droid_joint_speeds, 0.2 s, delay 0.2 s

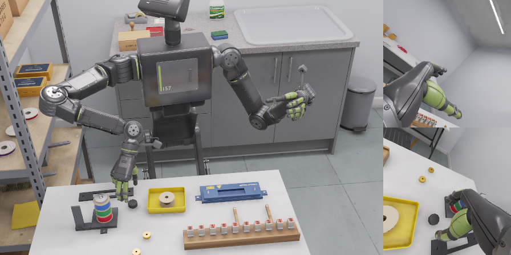R joints 96 53 -119 128 -138 83 -63, 426 -243 934, 0 1 -100, 85 -53 0, 74, tips 15 2 124, 24 92 125, 6 91 125, -10 41 65, -22 39 59. L joints 11 24 36 118 100 -63 39, 432 293 1227, 24 -97 9, -92 -26 -29, 96, tips 15 12 123, 21 -106 124, 4 -106 125, -13 -107 122, -28 -104 102. Torso joints 471. Base. Camera 1606 -220 2023, -80 14 -58, 19 98 -3

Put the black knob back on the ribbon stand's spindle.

[-0.02, 0.00, -0.01, -0.02, -0.02, -0.02, 0.00, 0.23, 0.000, 0.000, 0.000, 0.000, 0.000, 0.000, 0.000, 0.000, 0.000, 0.000, 0.000, 0.000, 0.000, 0.000, 0.000, 0.00, 0.00, 0.00, 0.00, 0.00, 0.00, 0.00, 0.00, 0.000, 0.000, 0.000, 0.000, 0.000, 0.000, 0.000, 0.000, 0.000, 0.000, 0.000, 0.000, 0.000, 0.000, 0.000, 0.000, 0.000, 0.000, 0.00]
